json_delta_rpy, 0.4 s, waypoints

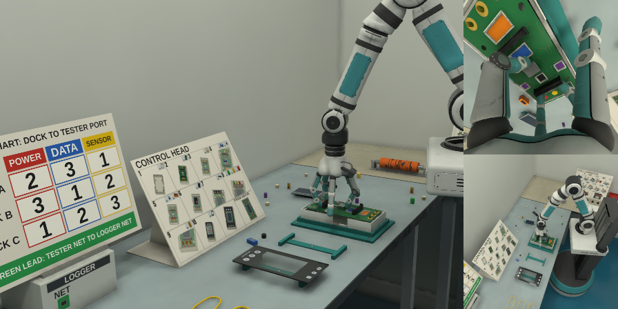R 421 0 67, -1 0 -100, 96 -27 -1, 66, tips 0 -41 147, 95 -31 143, 24 33 146, -24 33 146, -97 -32 142. Base. Camera 180 1541 616, 33 -91 -25, -94 -34 -3

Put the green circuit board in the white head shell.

{"arm": {"position": {"x": 0.0, "y": 0.3, "z": -1.7}, "rotation": {"roll": 0.3, "pitch": 0.7, "yaw": -0.6}, "grip": 0.32, "thumb": {"thumb_x": 0.0, "thumb_y": 12.5, "thumb_z": -4.3}, "index": {"index_x": 4.5, "index_y": -1.5, "index_z": -3.9}, "middle": {"middle_x": -2.3, "middle_y": -9.7, "middle_z": -2.2}, "ring": {"ring_x": 1.4, "ring_y": -8.7, "ring_z": -2.0}, "little": {"little_x": -2.0, "little_y": 0.0, "little_z": -1.4}}}
